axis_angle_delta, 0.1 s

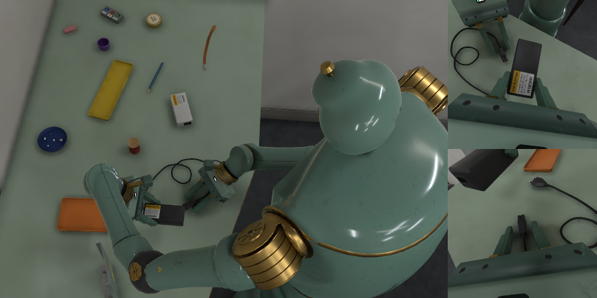R 385 107 15, 24 79 -56, 96 -28 0, 38. L 408 228 105, -42 -35 -84, -63 78 -1, 50. Base. Camera -127 556 1551, 32 -36 -87, -72 -69 2

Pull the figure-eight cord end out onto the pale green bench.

right position: 0.0 -0.1 0.6; rotation: -0.96 0.25 -0.12 0.2; gripper: 3.8
left position: 0.2 0.1 0.1; rotation: -0.07 -0.26 -0.96 1.8; gripper: 3.9
base: 0.0 0.0 0.0
